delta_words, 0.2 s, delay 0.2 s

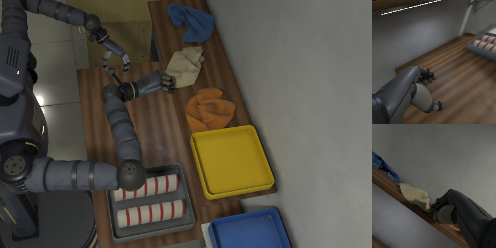R 74 1167 914, 69 65 31, 60 -76 27, 0, tips 16 45 125, 22 56 127, 4 54 125, -13 51 121, -27 49 110. L -142 1386 1145, -2 90 -43, -100 -1 3, 60, tips 15 -9 125, 21 -84 125, 4 -85 125, -13 -86 121, -28 -87 109. Base. Camera 2424, 10 84 54, 99 -12 0

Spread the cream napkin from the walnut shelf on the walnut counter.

R left 18 up 40 near 6 tipnear 3 tipleft 6t501515495i499488496m500498498r500499501l500501500 L right 0 open 1t500500500i500500500m500500500r500499500l500500500 B500500500
